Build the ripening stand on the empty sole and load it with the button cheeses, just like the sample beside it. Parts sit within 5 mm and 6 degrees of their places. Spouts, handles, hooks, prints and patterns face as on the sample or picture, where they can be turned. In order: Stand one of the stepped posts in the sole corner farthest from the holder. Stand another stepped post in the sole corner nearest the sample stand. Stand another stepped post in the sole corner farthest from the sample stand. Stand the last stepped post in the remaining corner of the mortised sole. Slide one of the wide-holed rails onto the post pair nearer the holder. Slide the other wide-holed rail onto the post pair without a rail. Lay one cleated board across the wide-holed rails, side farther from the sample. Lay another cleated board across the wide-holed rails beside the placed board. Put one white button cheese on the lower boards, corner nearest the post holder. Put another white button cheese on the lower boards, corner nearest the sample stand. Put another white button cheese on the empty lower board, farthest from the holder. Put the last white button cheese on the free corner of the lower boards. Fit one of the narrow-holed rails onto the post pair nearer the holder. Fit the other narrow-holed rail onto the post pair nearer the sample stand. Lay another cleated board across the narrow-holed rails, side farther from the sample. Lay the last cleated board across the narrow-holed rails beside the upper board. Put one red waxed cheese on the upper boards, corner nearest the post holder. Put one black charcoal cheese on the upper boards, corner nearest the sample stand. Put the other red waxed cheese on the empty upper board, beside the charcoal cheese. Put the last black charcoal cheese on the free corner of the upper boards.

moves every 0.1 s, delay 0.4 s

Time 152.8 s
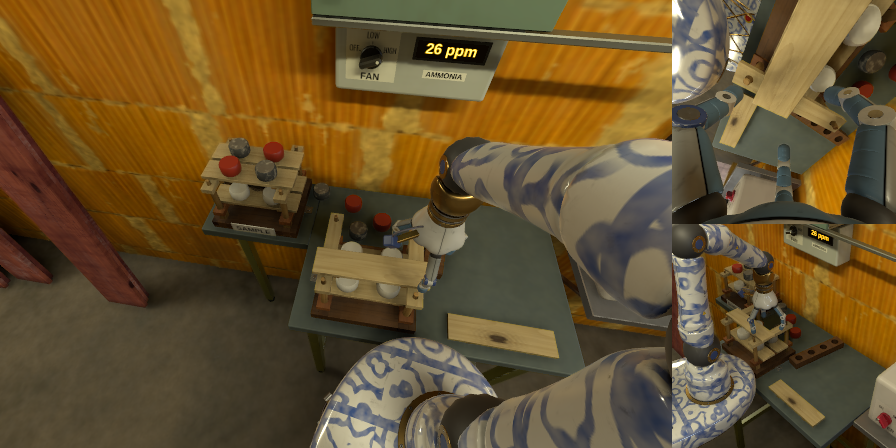C556 R540634323500600502517498598100t500442647i550529647m450529647e541529252 E518555

R547521483
R545526483
R541531483
R537536484
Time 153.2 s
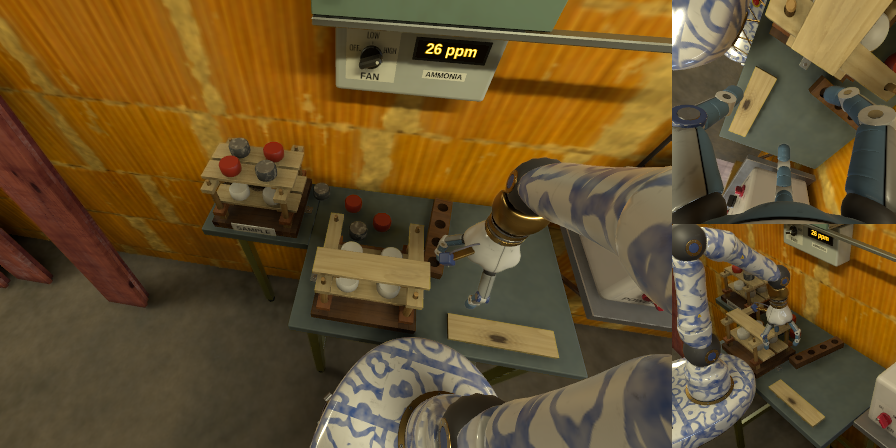C556 R564638315499600501518499598100t500442647i550529647m450529647e543529251 E518555

R531542486499501499500
R526546488e522514546
R519547491
R512545493
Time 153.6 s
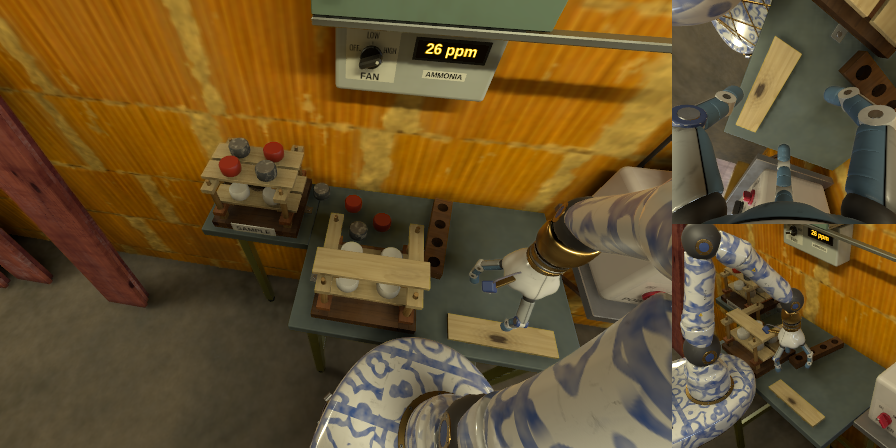C556 R582650307499600501518499598100t500442647i550529647m450529647e547530259 E518555

R506536496
R502523498
R500512499
R500506500
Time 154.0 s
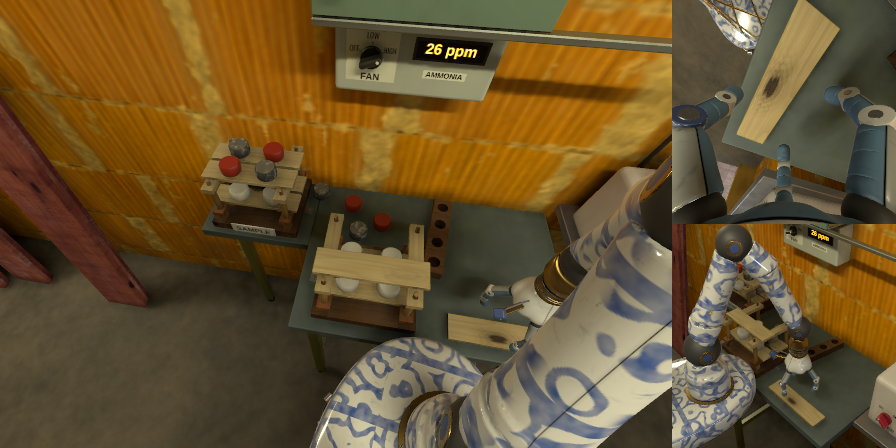C556 R591666303499600500519500598100t500442647i550529647m450529647e557535276 E518555

hold
hold
hold
hold
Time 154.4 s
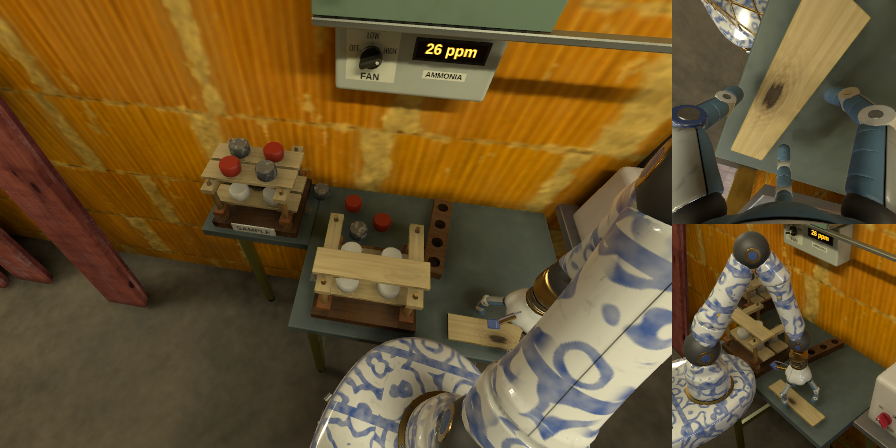C556 R593678302500600500519500598100t500442647i550529647m450529647e565541284 E518555

hold
R500505501
R500511502500499500500
R500513502
R500510500
R500506500
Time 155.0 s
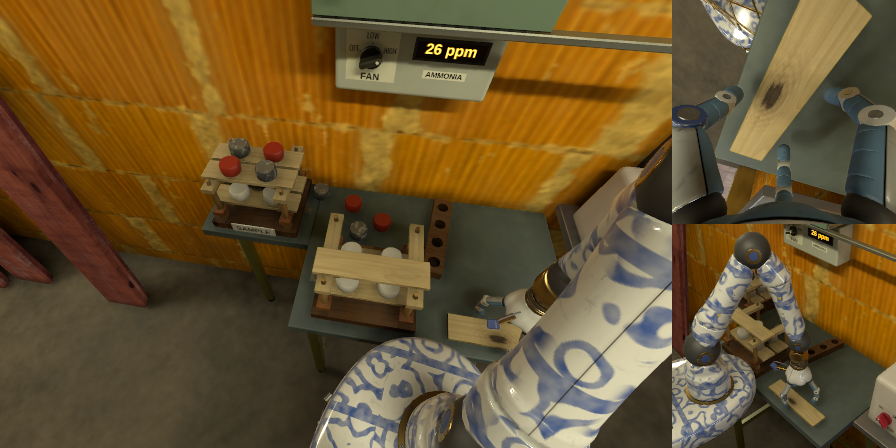C556 R593678302500600500519500598100t500442647i550529647m450529647e565541284 E518555

R500502500
hold
hold
Rt500507500i495497500m505497500
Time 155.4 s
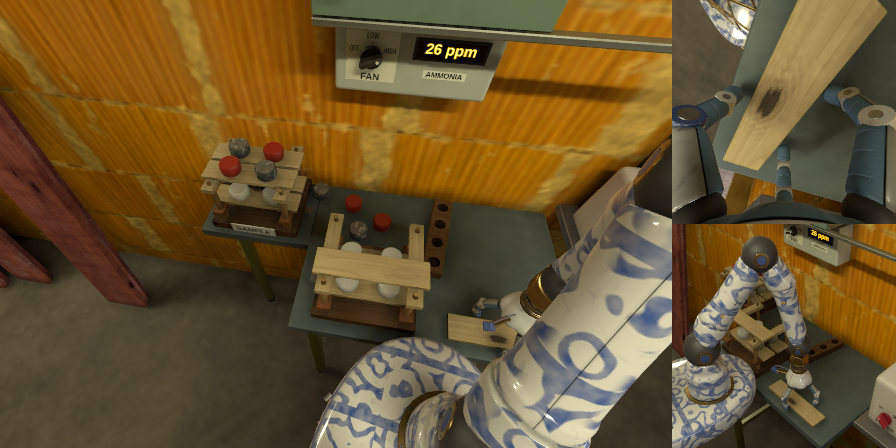C556 R593683303500600500518500598100t500442647i550529647m450529647e569544287 E518555

Rt500513500i491494500m510494500
Rt500512500i490494500m510494500
Ri496498500m504498500
Rt500498500i496497500m499500500
Rt500501500i498497500m502498500
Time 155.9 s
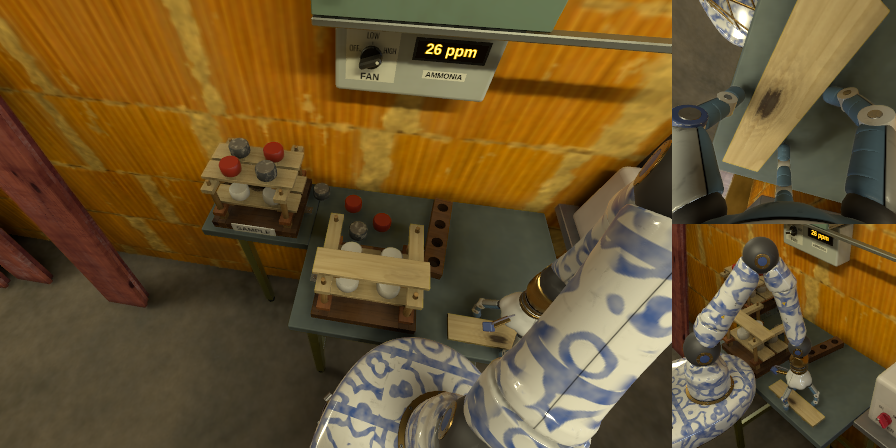C556 R593683303500600500518500598093t500446647i547528647m452527647e569544288 E518555

Rt500505499i494495499m507494499
Rt500507499i494496499m508495499
R500495500t500508499i494496499m507495499
R500486500i496495499m504496499
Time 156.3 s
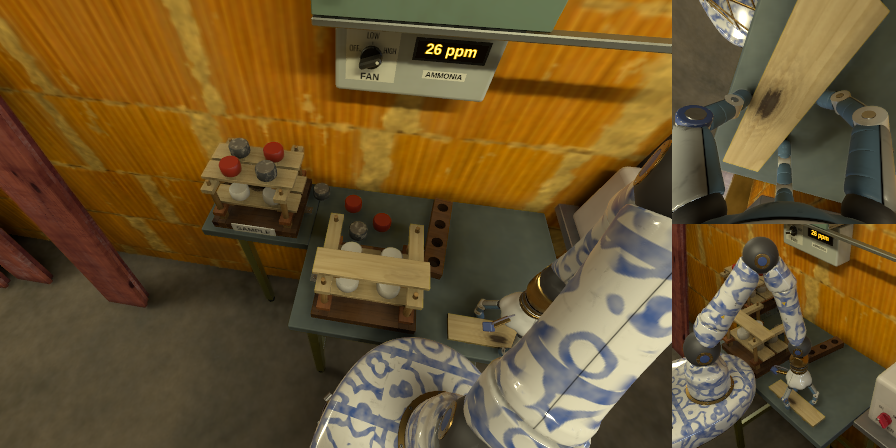C556 R593683303500600500518500598082t500450647i541525647m458525647e569544288 E518555

R500474500t500507499m502495500
R500462500m501495500
R499453501i499494500
R498448502
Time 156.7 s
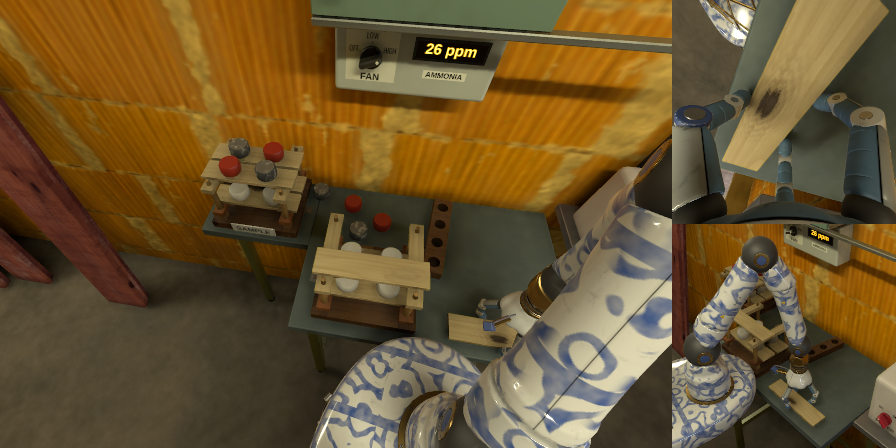C556 R593683303500600500518500598075t500451647i537524646m463524646e569544287 E518555

R493447504
R487448508m500495499
R479451512
R471456517
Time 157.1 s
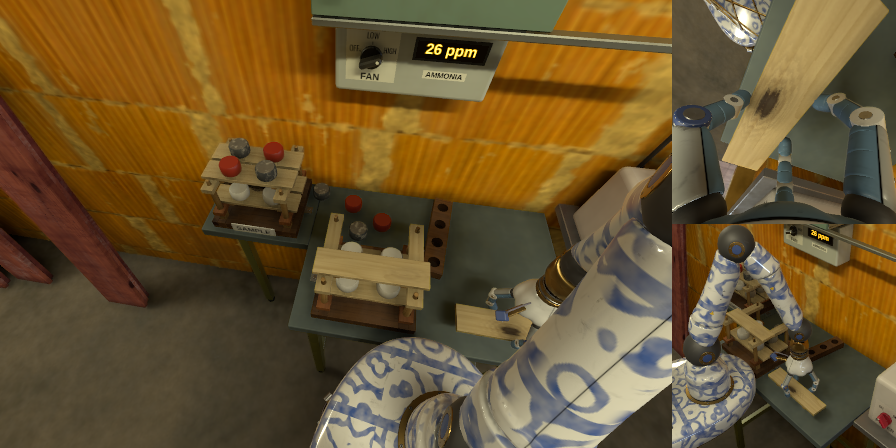C556 R592665303500600500518500598075t500450647i537523646m463523646e558536277 E518555

R464464520
R459471524i500494499m499495500
R456479525
R453485527
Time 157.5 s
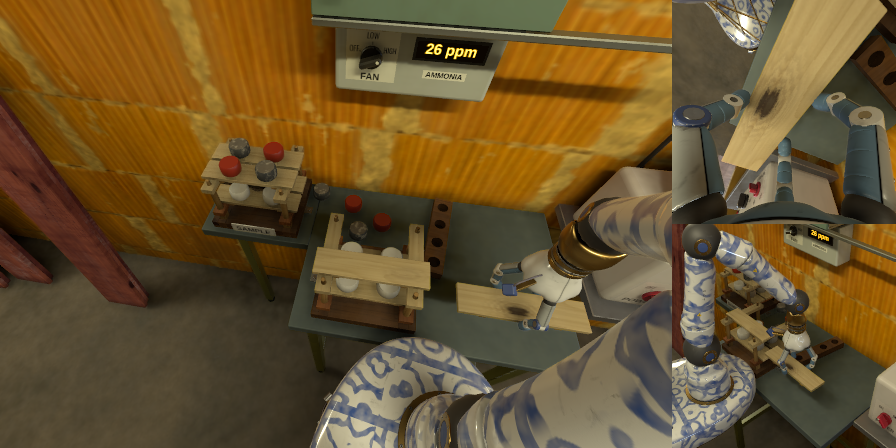C556 R587646306501600500518500598075t500450647i537523646m463523646e548530259 E518555

R451490527
R450494527500499501500
R450498528
R450502528
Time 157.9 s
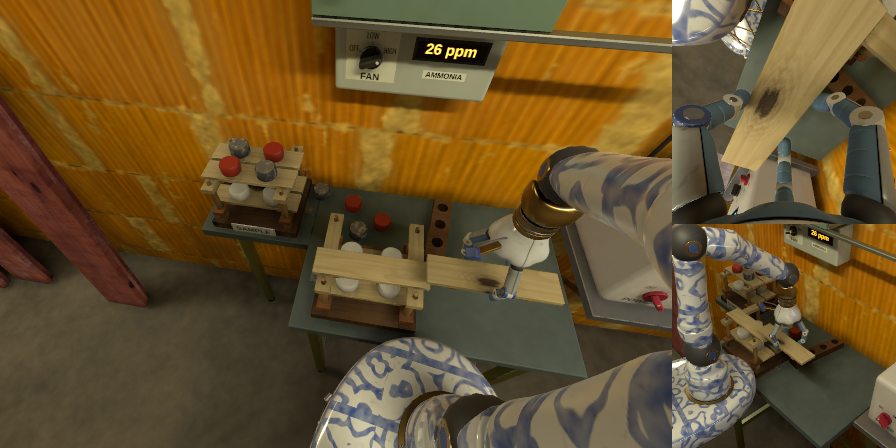C556 R568632317501600500519500598075t500450647i537522646m463522646e544529251 E518555

R450506527
R450508527
R451511526
R455514525
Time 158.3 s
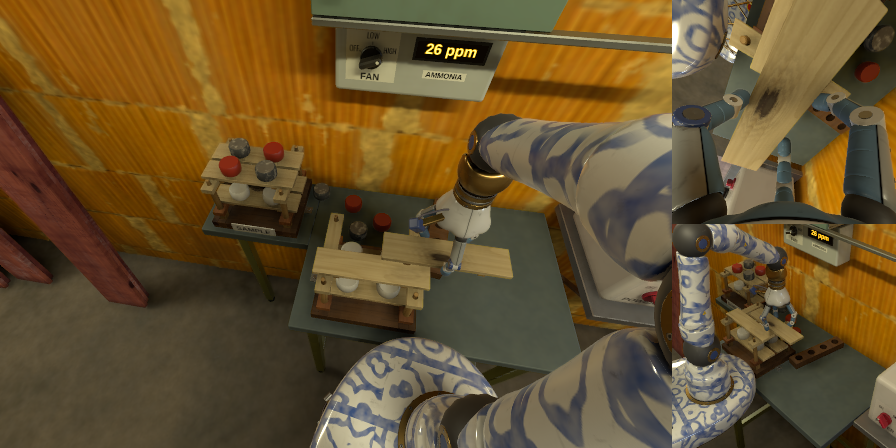C556 R550630327501600500518500598075t500450647i537522646m463522646e542529256 E518555

R464514520
R478513512
R489510506
R495506502
